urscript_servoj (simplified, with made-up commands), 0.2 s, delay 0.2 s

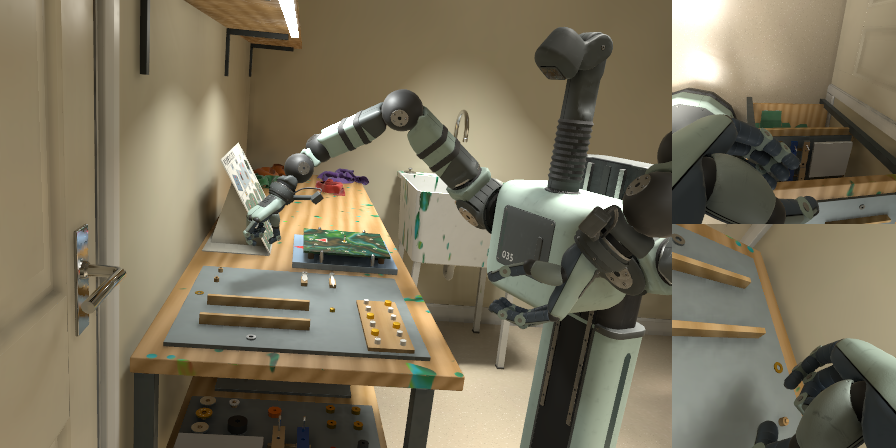R joints 137 8 -40 90 -48 -12 -19, 559 -369 116, 0 0 -100, 97 26 0, 20, tips 13 16 91, 14 62 92, 5 36 62, -8 33 56. L joints 153 71 58 94 81 -40 67, 473 335 268, 56 -79 -24, 14 -19 97, 25, tips 12 -21 105, 18 -58 106, 4 -58 106, -10 -58 102. Torso joints 622. Base. Camera 940 853 500, -41 -88 -24, -91 40 9
right: servoj([2.3902, 0.1345, -0.7030, 1.5774, -0.8354, -0.2036, -0.3243])
right: rq_move(191)
right: set_thumb([0.013, 0.016, 0.091])
right: set_index([0.014, 0.062, 0.092])
right: set_middle([0.005, 0.036, 0.062])
right: set_ring([-0.008, 0.033, 0.056])
left: servoj([2.6618, 1.2461, 1.0121, 1.6322, 1.4077, -0.7034, 1.1661])
left: rq_move(176)
left: set_thumb([0.012, -0.021, 0.105])
left: set_index([0.018, -0.058, 0.106])
left: set_middle([0.004, -0.058, 0.106])
left: set_ring([-0.010, -0.058, 0.102])
set_torso([0.622])
set_base([0.000, 0.000, 0.0000])

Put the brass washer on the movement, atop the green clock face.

right: servoj([2.1227, 0.2752, -0.5078, 1.0037, -0.7872, -0.3966, -0.1521])
right: rq_move(205)
right: set_thumb([0.013, 0.018, 0.090])
right: set_index([0.014, 0.059, 0.091])
right: set_ring([-0.008, 0.034, 0.056])
left: servoj([2.6626, 1.2463, 1.0123, 1.6325, 1.4087, -0.7038, 1.1657])
left: set_thumb([0.012, -0.020, 0.105])
set_base([0.000, 0.000, -0.0001])
